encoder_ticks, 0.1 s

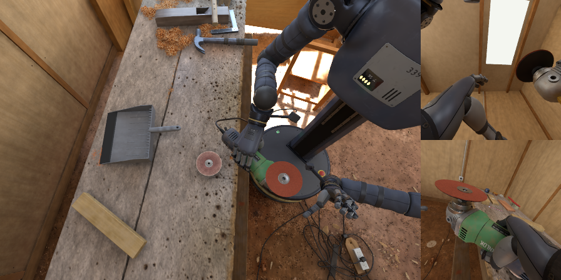R joints -2 25 -22 132 20 -61 28, 437 -81 125, 19 38 -90, 93 22 29, 28, tips 21 25 122, 20 74 124, 4 63 123, -12 65 121, -28 70 109. L joints 3 35 -64 99 56 91 -54, 406 152 178, 98 4 21, 21 -6 -98, 96, tips 15 25 116, 21 -119 116, 4 -119 117, -13 -120 113, -28 -114 95. Torso joints 721. Camera 659 -17 793, -23 -31 -92, -77 63 -1
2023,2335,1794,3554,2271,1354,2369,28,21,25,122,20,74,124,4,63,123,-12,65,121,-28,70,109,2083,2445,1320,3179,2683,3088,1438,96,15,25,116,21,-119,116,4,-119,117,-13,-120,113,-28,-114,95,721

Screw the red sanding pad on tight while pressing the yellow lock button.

2025,2339,1796,3562,2279,1348,2370,14,21,57,110,20,53,119,4,60,122,-12,68,121,-28,69,109,2083,2446,1320,3179,2681,3089,1438,96,15,25,116,21,-120,116,4,-119,117,-13,-119,113,-29,-116,92,722
